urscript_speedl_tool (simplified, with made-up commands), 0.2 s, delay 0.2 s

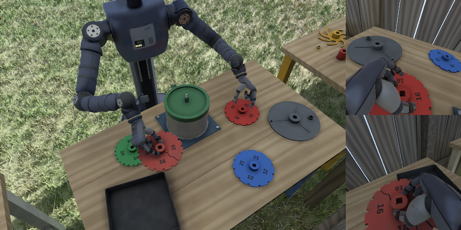R -103 824 488, 68 72 -17, -25 0 -97, 21, tips 15 22 124, 16 70 125, 7 45 62, -10 42 56, -22 42 51. L 308 955 813, -32 68 -66, -90 1 44, 44, tips 15 -6 124, 16 -87 126, 6 -43 74, -10 -40 66, -22 -39 59. Base. Camera 1022, -4 79 62, 100 6 0

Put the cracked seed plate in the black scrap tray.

right: speedl(in_tool([-0.099, 0.206, 0.072, -0.17, -0.01, 0.20]), a=5)
right: rq_move(241)
right: set_thumb([0.000, 0.000, 0.000])
right: set_index([0.000, 0.000, 0.000])
right: set_middle([0.000, 0.000, 0.000])
right: set_ring([0.000, 0.000, 0.000])
right: set_little([0.000, 0.000, 0.000])
left: speedl(in_tool([0.000, 0.000, 0.000, 0.00, 0.00, 0.00]), a=5)
left: rq_move(137)
left: set_thumb([0.000, 0.000, 0.000])
left: set_index([0.000, 0.000, 0.000])
left: set_middle([0.000, 0.000, 0.000])
left: set_ring([0.000, 0.000, 0.000])
left: set_little([0.000, 0.000, 0.000])
set_base([0.000, 0.000, 0.00])
